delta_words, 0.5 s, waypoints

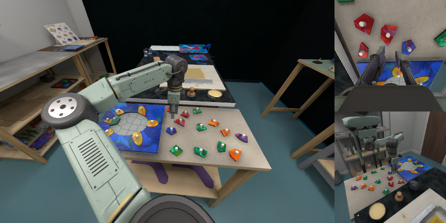R 31 422 456, -1 100 0, -12 0 -99, 26. Base. Camera 495, 0 67 74, 100 0 0

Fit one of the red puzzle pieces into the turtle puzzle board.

R right 43 down 8 away 1 tipaway 0 B500500500
